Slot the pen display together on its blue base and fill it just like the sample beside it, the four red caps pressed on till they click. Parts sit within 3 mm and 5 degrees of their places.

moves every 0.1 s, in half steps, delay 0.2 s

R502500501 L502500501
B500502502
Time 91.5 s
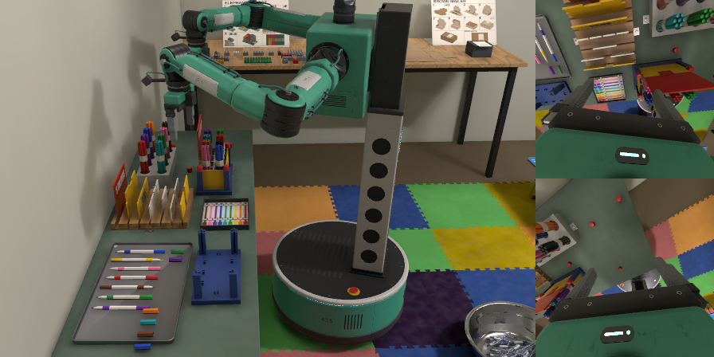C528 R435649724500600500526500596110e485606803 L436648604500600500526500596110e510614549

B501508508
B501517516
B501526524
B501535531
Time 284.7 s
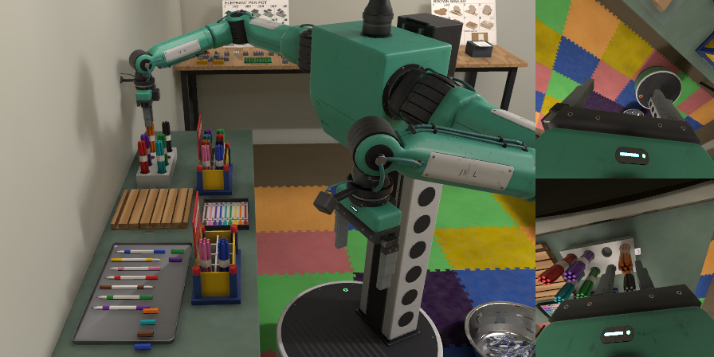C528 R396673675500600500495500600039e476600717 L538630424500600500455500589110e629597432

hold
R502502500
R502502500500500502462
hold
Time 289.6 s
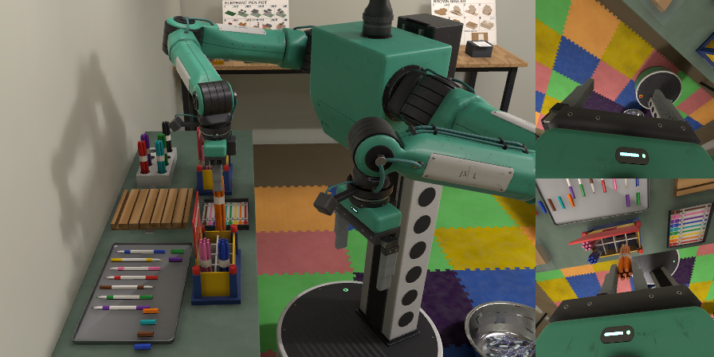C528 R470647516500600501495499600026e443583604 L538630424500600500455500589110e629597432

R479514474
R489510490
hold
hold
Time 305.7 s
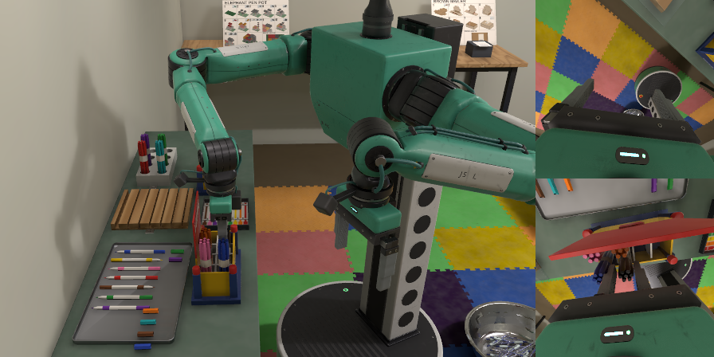C528 R474674505501600500494500600032e446600592 L538630424500600500455500589110e629597432

hold
hold
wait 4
R501476504
R501450504
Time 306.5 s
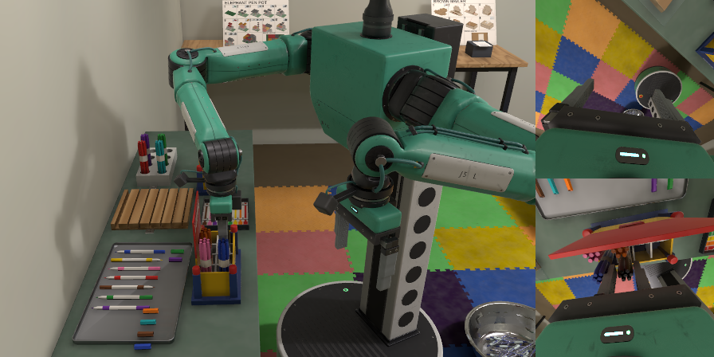C528 R474674505501600500494500600032e447600592 L538630424500600500455500589110e629597432

R499428504
R500422508
R494430528
R488446552
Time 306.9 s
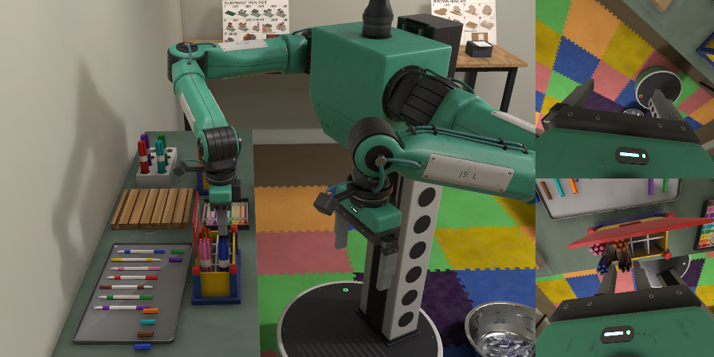C528 R474665505501600500494500600032e446595593 L538630424500600500455500589110e629597432

R478466581
R472482599500500500507
R468498608e473484601
R467506611e476488608
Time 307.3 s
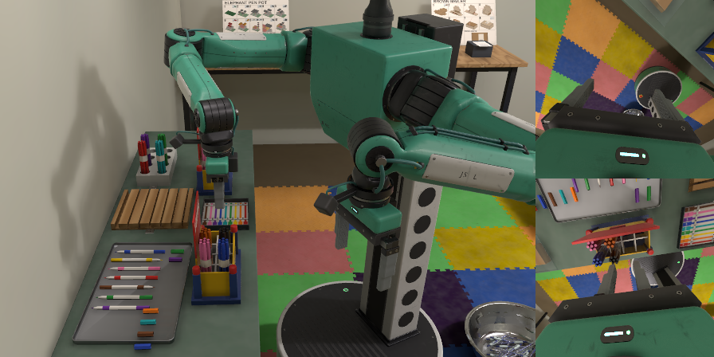C528 R472653515501600500494500600032e442588604 L538630424500600500455500589110e629597432

R466512609e484494605
R464514607
R461514606
R459512606
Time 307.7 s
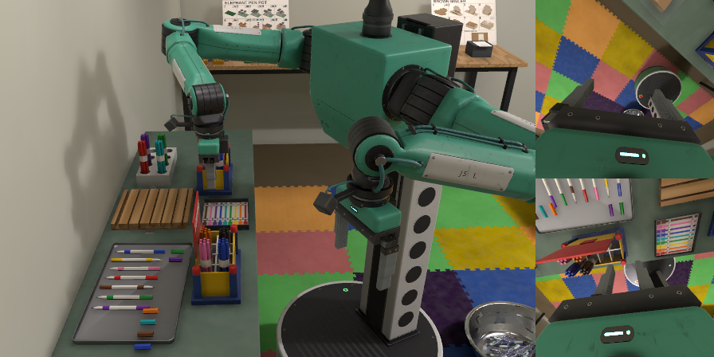C528 R465654537501600499494501600039e437587626 L538630424500600500455500589110e629597432

R459514606
R457514605e515498607
R455514603
R452512602500502502500
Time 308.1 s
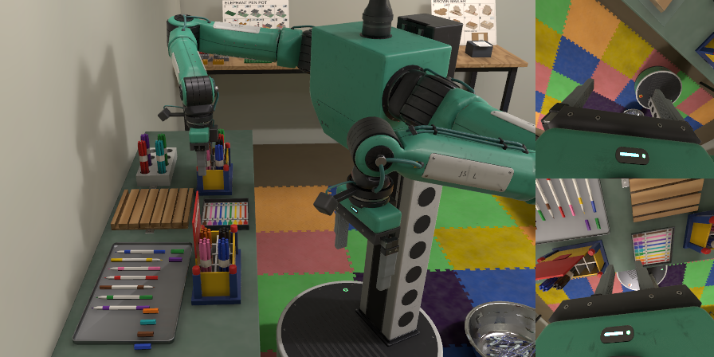C528 R456656559501600499494501600039e437589650 L538630424500600500455500589110e629597432

R452514602
R450514602
R448514601e542502591
R445514599
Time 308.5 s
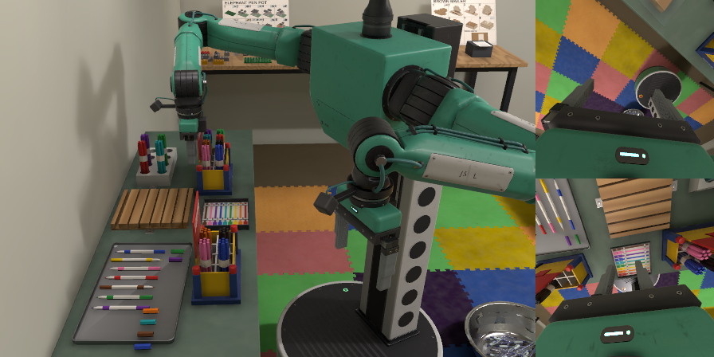C528 R446658580500600499495501600039e443591673 L538630424500600500455500589110e629597432

R445512597
R445514597
R443514598
R440514594e542502554
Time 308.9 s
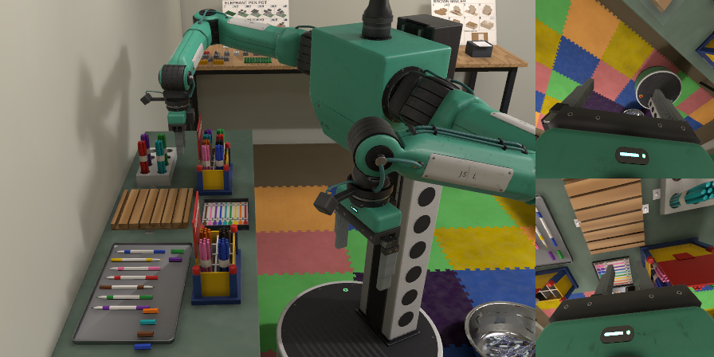C528 R435661601500600499495501600039e453594692 L538630424500600500455500589110e629598432

R439514590
R440516586
R448518576
R457516562
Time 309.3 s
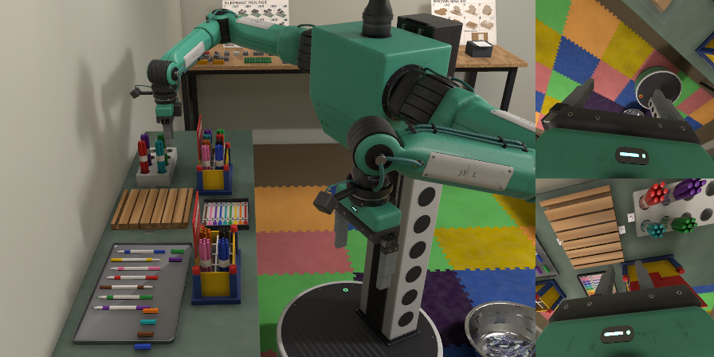C528 R422663620500600499495501600039e462596704 L538630424500600500455500589110e629597432

R469516542
R482514527
R493510512
hold
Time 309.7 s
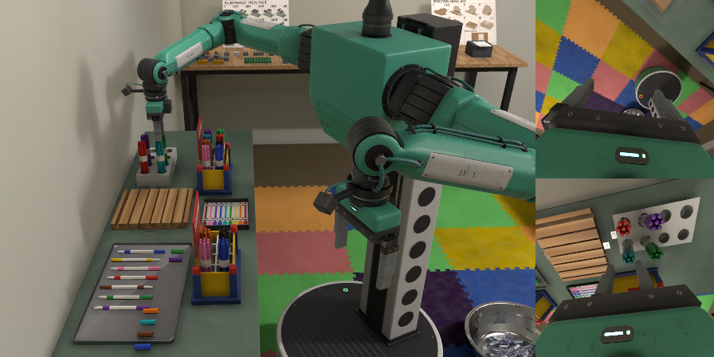C528 R413667634500600499495501600039e467598709 L538630424500600500455500589110e629597432

hold
hold
hold
hold
R502502500
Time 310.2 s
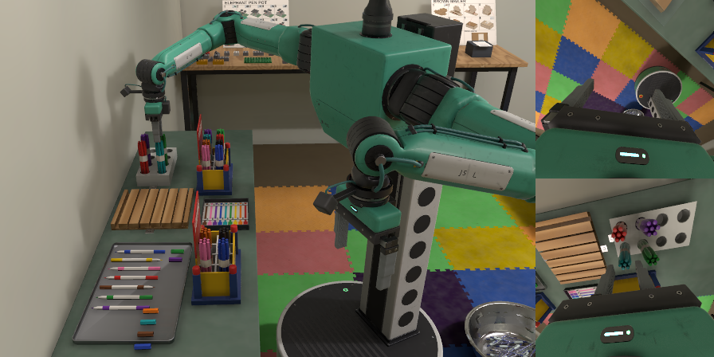C528 R411668635500600499495500600039e467598709 L538630424500600500455500589110e629597432

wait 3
R500528502
R500550502
R500548502
R500528502
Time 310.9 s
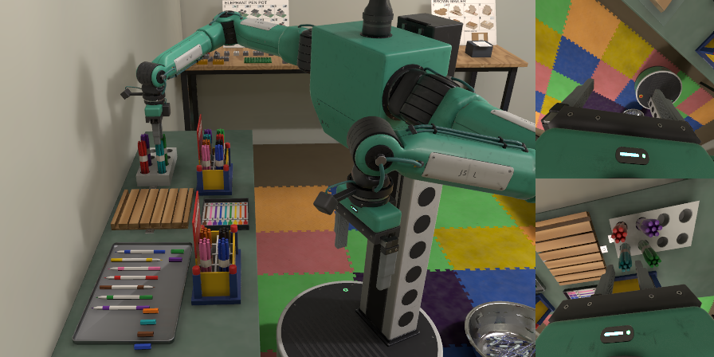C528 R411672635500600500495500600039e466598709 L538630424500600500455500589110e629597432

hold
R502504501
R502502500500500500462
hold
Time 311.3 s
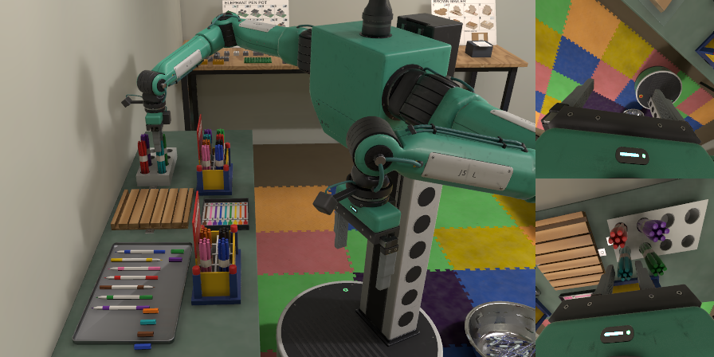C528 R411676635500600499495501600039e466600708 L538630424500600500455500589110e629597432

hold
hold
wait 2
R500476502
R502450501e505480503 Le495498497
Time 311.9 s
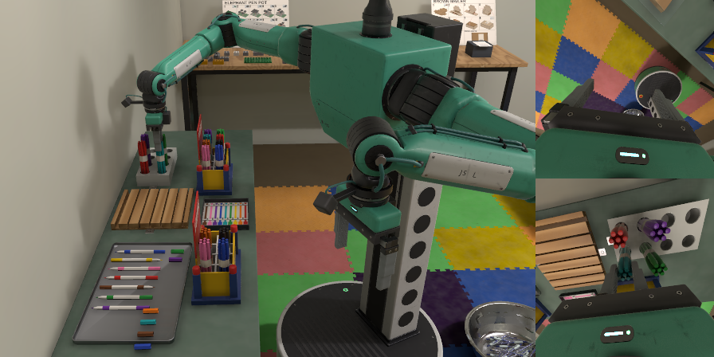C528 R411677635500600499495501600026e465600708 L538630424500600500455500589110e629597432

R504428499
R507422494
R513438476
R520458454
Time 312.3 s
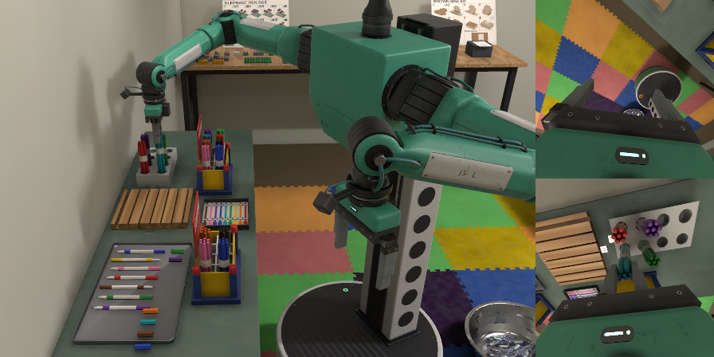C528 R411668635500600499495501600026e467597709 L538630424500600500455500589110e629597432

R532478429
R542488410
R553494401e454482443
R556492400e455478441
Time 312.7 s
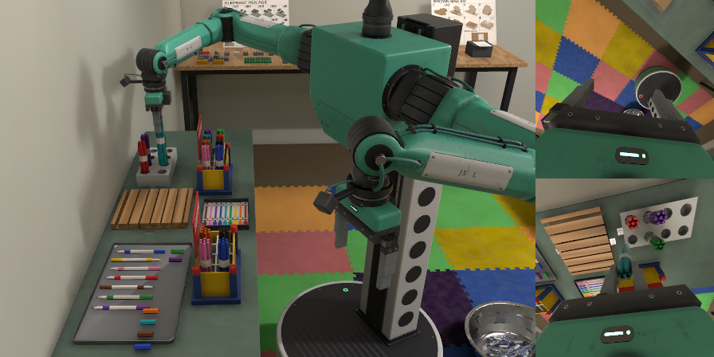C528 R415657626500600500495500600026e464595706 L538630424500600500455500589110e629597432

R559492402e453482433
R562492405e457482432
R564492407
R567492410
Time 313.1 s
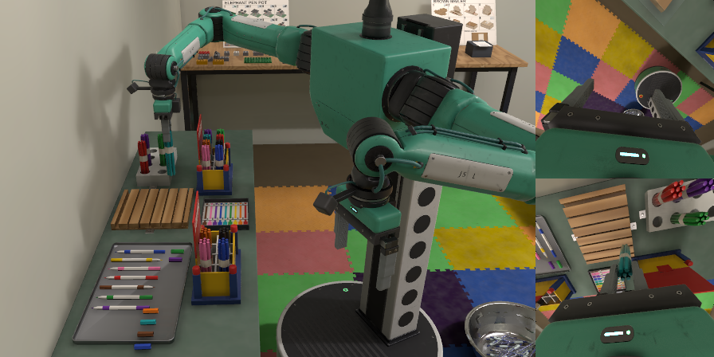C528 R426655605500600500495500600026e454592694 L538630424500600500455500589110e629597432

R571490409
R572494413
R574494413e467480405
R572494413e471478404
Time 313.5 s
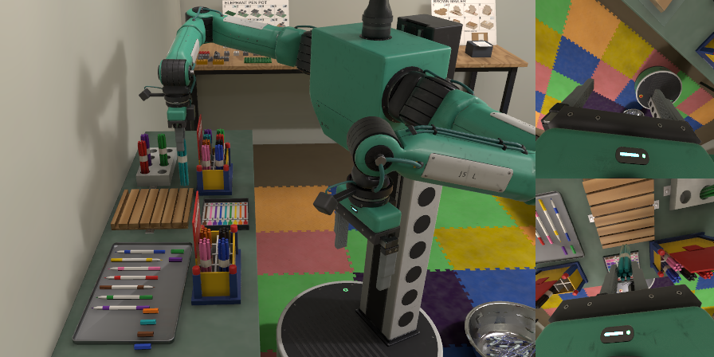C528 R440653585500600500495500600026e446589678 L538630424500600500455500589110e629598432

R569492410e476478397
R565492411e482482391
R560492406e488484388
R553492403e495486384
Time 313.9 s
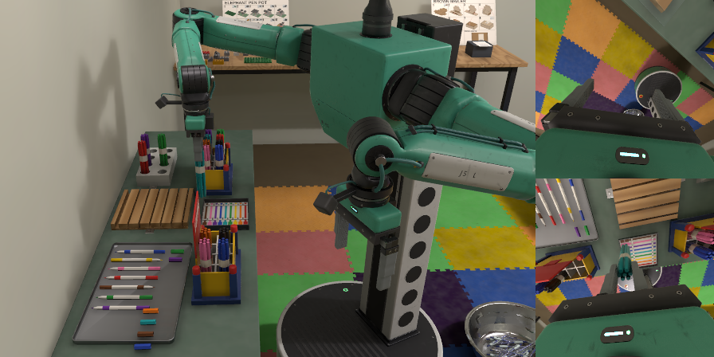C528 R453652568500600500495500600026e439586657 L538630424500600500455500589110e629597432

R541492398e501488385
R528492395e508490387
R513494392e513494392
R498496396e518498401
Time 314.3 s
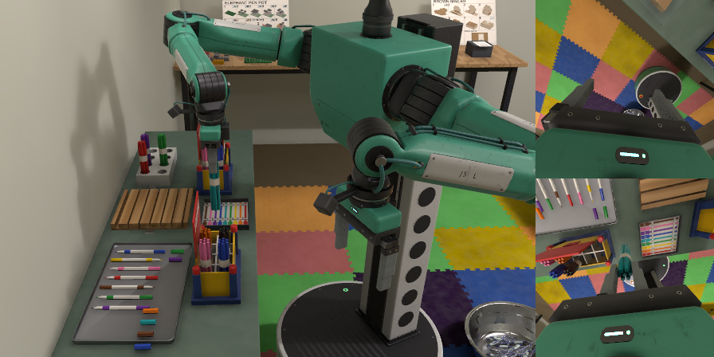C528 R466650545500600500495500600026e437584633 L538630424500600500455500589110e629597432

R487498409
R481502428
R483506453
R485510471
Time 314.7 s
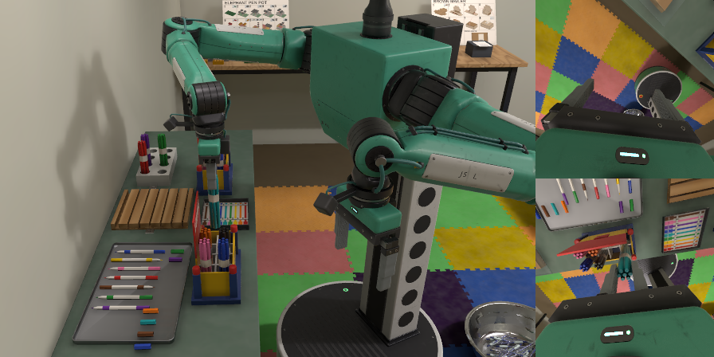C528 R467649523500600501495499600026e440584612 L538630424500600500455500589110e629597432

R491506488
R497502497
hold
hold
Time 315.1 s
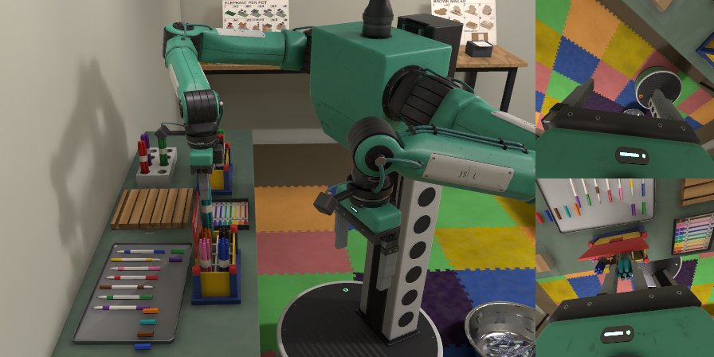C528 R464650515500600500495500600026e442586606 L538630424500600500455500589110e629597432

R501502504
hold
R501502506
R499502506
hold
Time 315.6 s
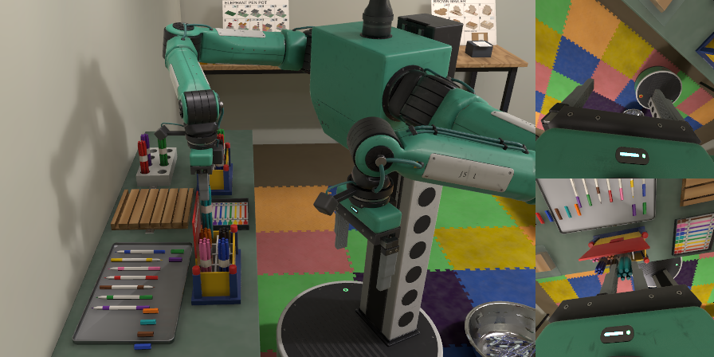C528 R464650515500600500495500600026e442586605 L538630424500600500455500589110e629597432

hold
hold
R501516504
R499534504498498500500
R499560502
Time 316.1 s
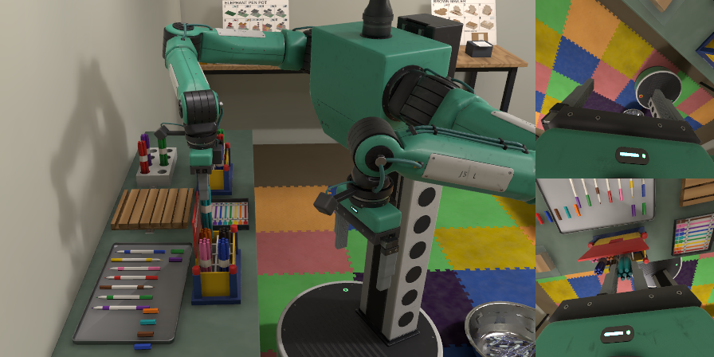C528 R463650515500600500495500600026e442586606 L538630424500600500455500589110e629597432

R500578502
R500584502
R500576502
R501558504
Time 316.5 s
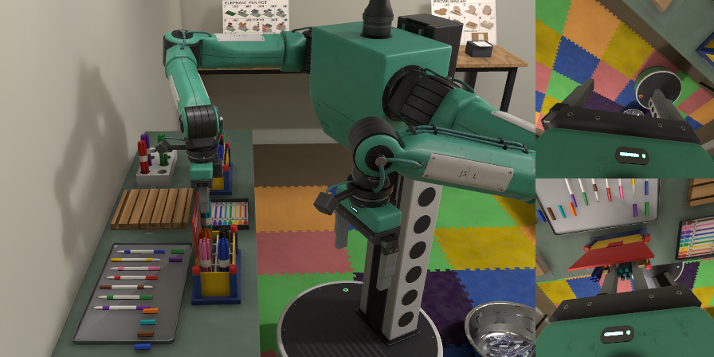C528 R463661515500600499494501600026e441592605 L538630424500600500455500589110e629597432

R503536503
R501518504
hold
hold
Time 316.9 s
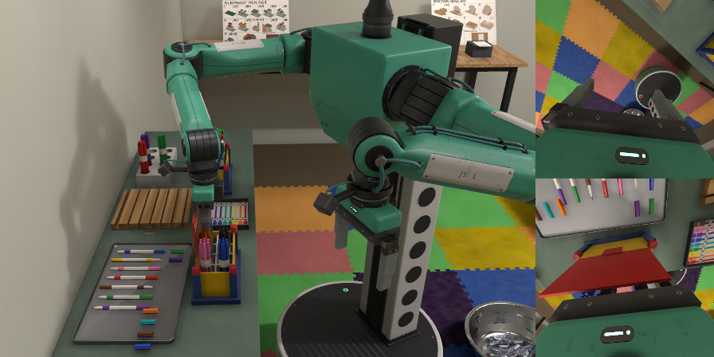C528 R463674515500600499494501600026e441599604 L538630424500600500455500589110e629597432

hold
R500504502500500500510
R500504502500500500506
hold
hold
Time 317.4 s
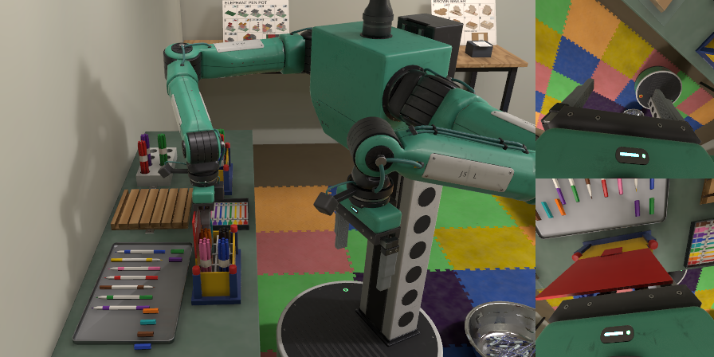C528 R463674515500600499494501600027e441600604 L538630424500600500455500589110e629597432

hold
hold
hold
hold
R500498502
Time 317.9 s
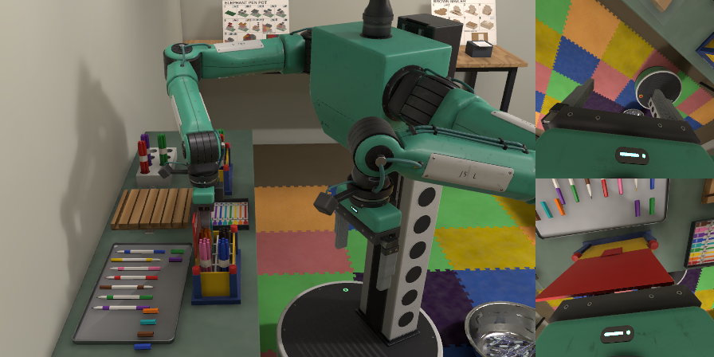C528 R463675515500600499494501600032e442600604 L538630424500600500455500589110e629597432

hold
R500500502
hold
hold
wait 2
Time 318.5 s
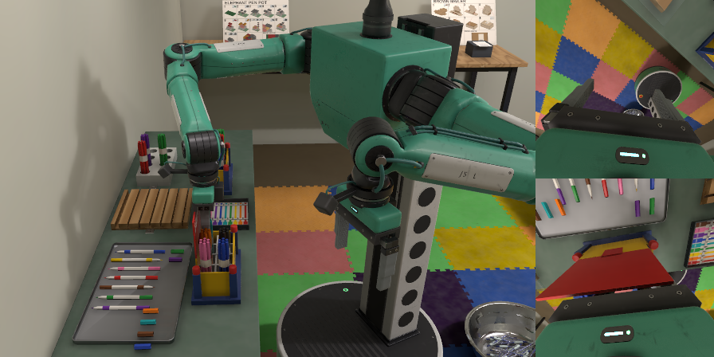C528 R463674515500600499494501600032e442600604 L538630424500600500455500589110e629597432

R500476502
R501446504e500456502
R500418510
R501406520
R498410542
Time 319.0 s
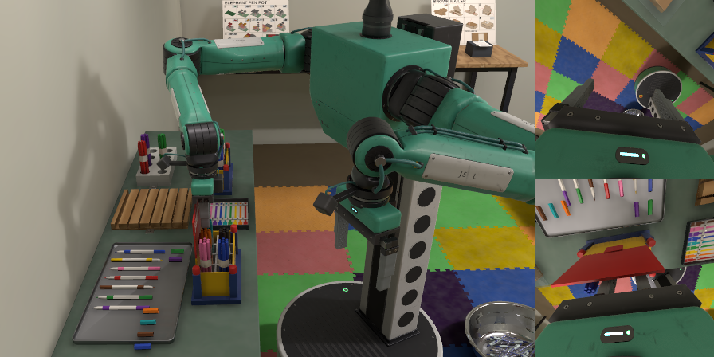C528 R463667515500600499494501600032e441596605 L538630424500600500455500589110e629597432

R491428564500500500507
R484456588
R475482603
R466502607
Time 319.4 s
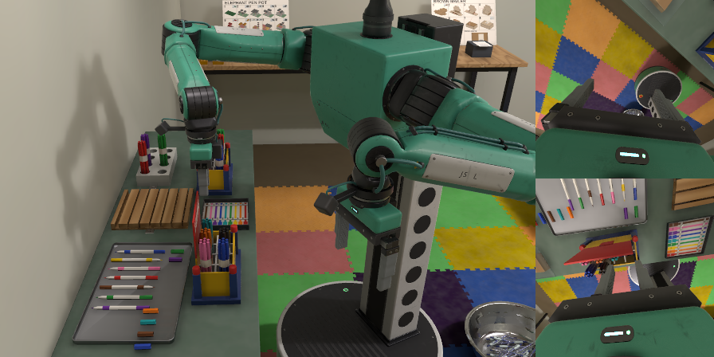C528 R462650525500600499494501600039e440586614 L538630424500600500455500589110e629597432

R458512607
R450518602e499502601
R446520601502502500500e505500600
R441520598
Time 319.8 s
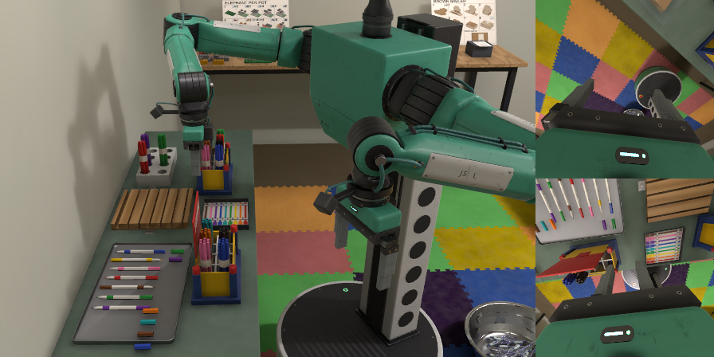C528 R454650547500600499494501600039e437586636 L538630424500600500455500589110e629597432

R439518597
R436518595
R436518593
R434520594e525506580
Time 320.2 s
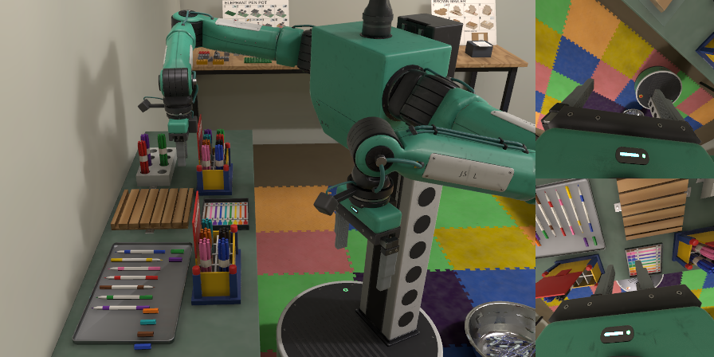C528 R441653567500600499495501600039e439588658 L538630424500600500455500589110e629597432

R434518594e528502576
R434518594
R436518595
R436518595
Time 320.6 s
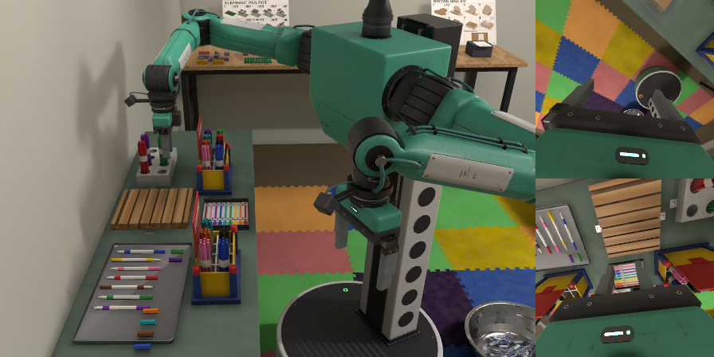C528 R427657586500600499495501600039e444591676 L538630424500600500455500589110e629598432

R438518595
R441518596e530504550
R443518598e529502544
R445520595e528504541
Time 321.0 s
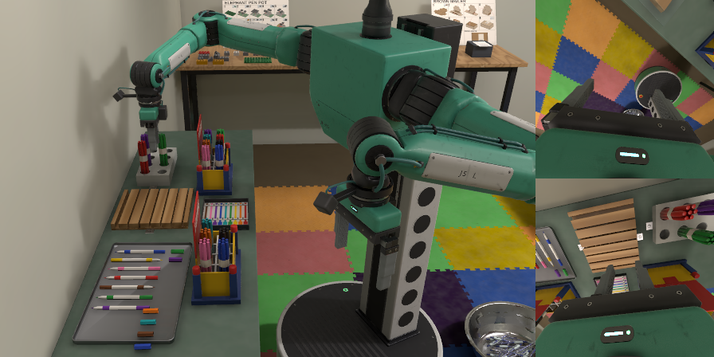C528 R414661606500600499495501600039e451594689 L538630424500600500455500589110e629598432

R448522594502502501500e524508533
R456520582e521502526
R465518568
R474518547
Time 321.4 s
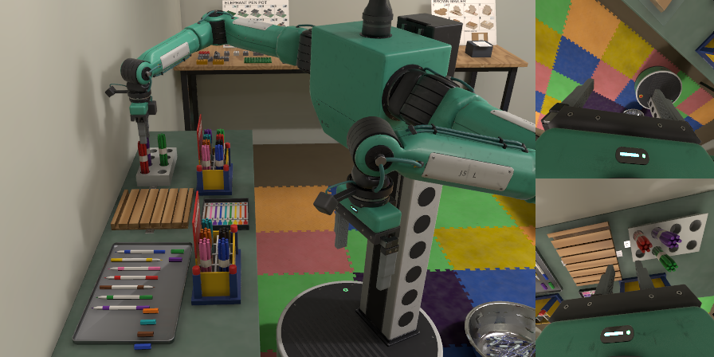C528 R402664626500600500496500600039e458596699 L538630424500600500455500589110e629597432

R484516528
R493512514
hold
hold
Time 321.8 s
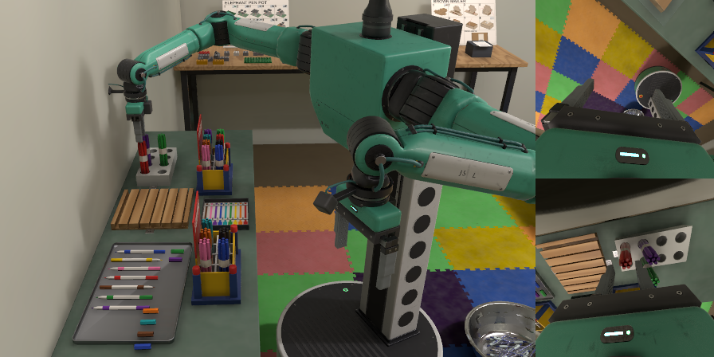C528 R397668634500600500496500600039e460597702 L538630424500600500455500589110e629598432

R502500501
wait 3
R502500500
hold
R502502500
hold
hold
R502528501
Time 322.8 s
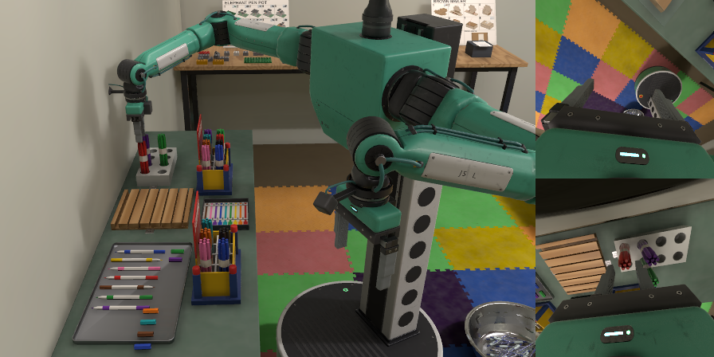C528 R397668634500600500496500600039e460597702 L538630424500600500455500589110e629598432

R504550501
R502548501
R500526500
hold
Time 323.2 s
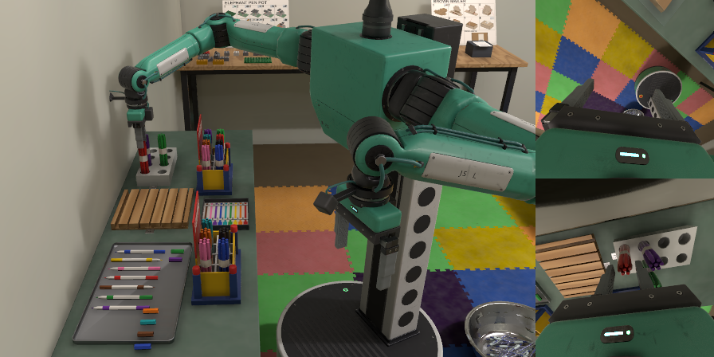C528 R398674634500600500496500600039e460598701 L538630424500600500455500589110e629598432

R502504501
R502502501500498500462
hold
hold
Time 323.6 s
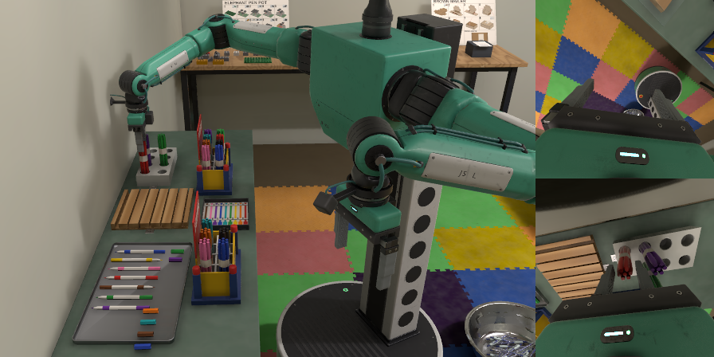C528 R398677634500600500496500600039e459599701 L538630424500600500455500589110e629598432

hold
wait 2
R502478500
R502452500
R502430500
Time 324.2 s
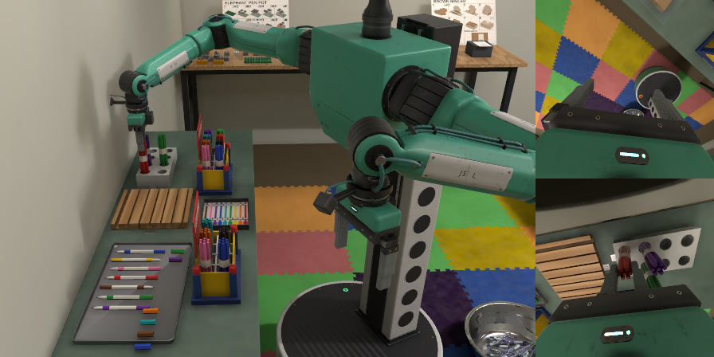C528 R398676634500600500495500600026e459599701 L538630424500600500455500589110e629598432

R507422496
R522426480
R540440462e497476495
R558458441e491478488
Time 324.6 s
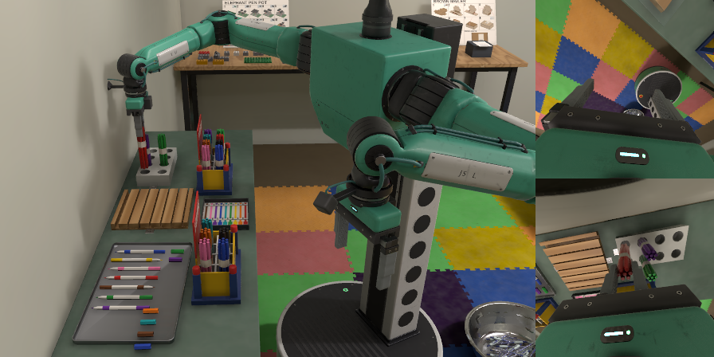C528 R398661633500600500495500600026e461597702 L538630424500600500455500589110e629598432

R567470429e485482481
R572484423e482484476
R573490419
R573494417
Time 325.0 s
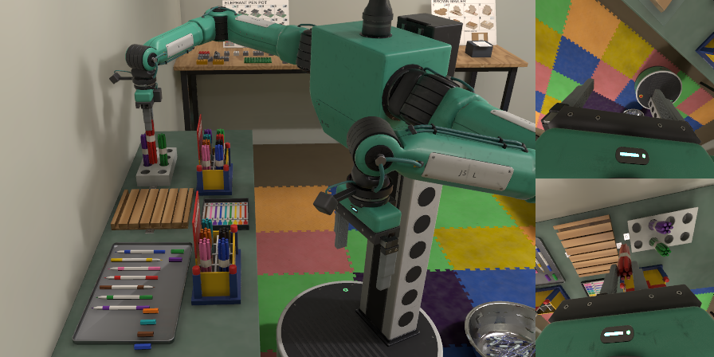C528 R410653621499600500495500600026e460593701 L538630424500600500455500589110e629597432

R570496415
R568498416
R566498416
R566498414e463480431
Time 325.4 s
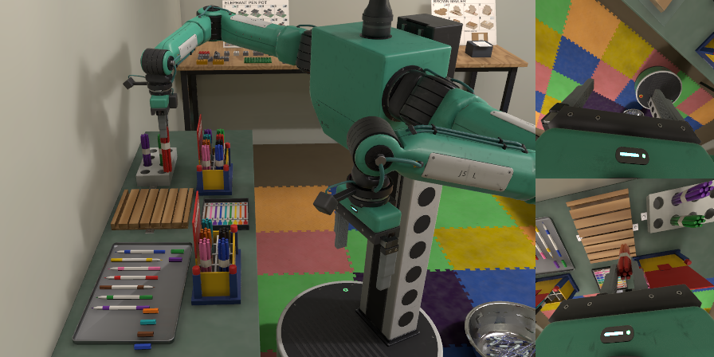C528 R425651603500600501495499600026e454591693 L538630424500600500455500589110e629598432

R566496412e464478424
R563496411e465480420
R561498410e467484411
R558496408e470482408
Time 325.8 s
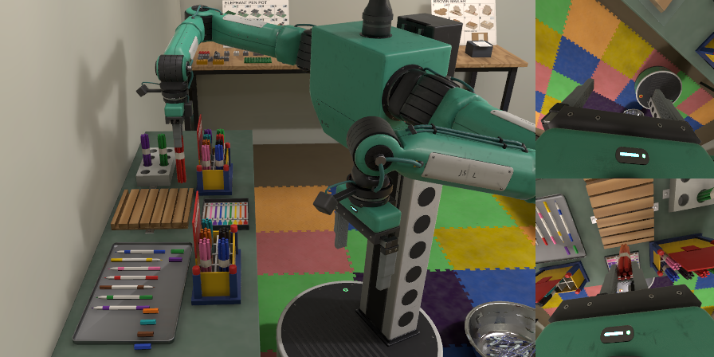C528 R439650584500600501495499600026e446588679 L538630424500600500455500589110e629597432

R556496408e475484403
R556496408e480484400
R556498408e486486397
R554498407e491488393
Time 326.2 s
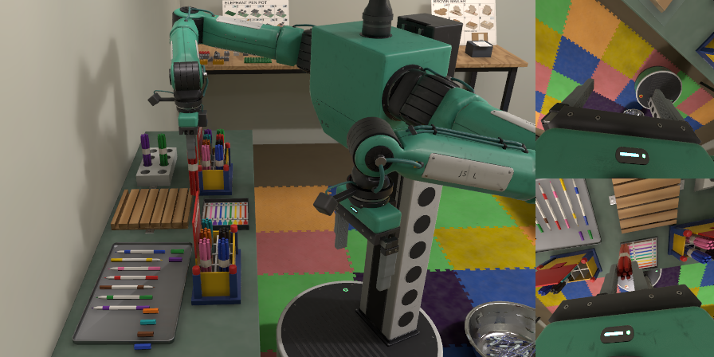C528 R451649565500600501495499600026e440586659 L538630424500600500455500589110e629597432

R550496406e497488394
R548496406e504488394
R547498405e510492393
R546498407e514496396
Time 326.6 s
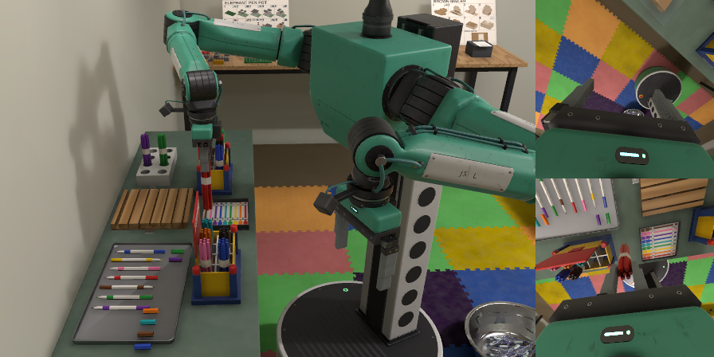C528 R462649544500600501495499600026e437584636 L538630424500600500455500589110e629597432

R543500412e520492403
R535502422
R528504436
R518508457
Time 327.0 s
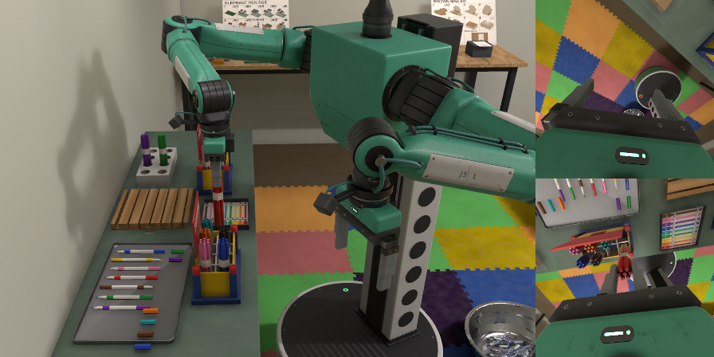C528 R471648524500600501495499600026e440583614 L538630424500600500455500589110e629597432

R512510474
R505508488
R501504498498500500500
R500502502
